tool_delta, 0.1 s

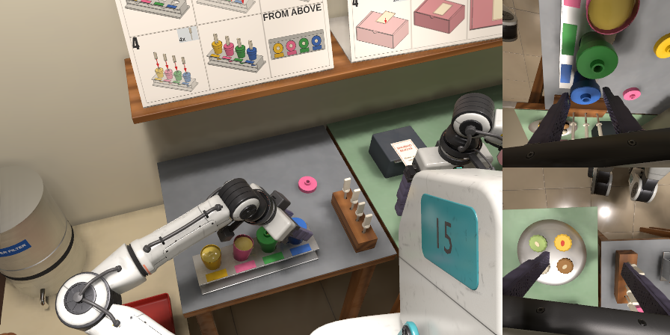R 355 762 543, 0 100 0, -100 0 -9, 128. L 68 831 546, 46 83 32, -58 1 81, 59. Base. Camera 932, -3 75 66, 100 5 0

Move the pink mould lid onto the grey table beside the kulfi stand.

L500500500500500500500 B500500500
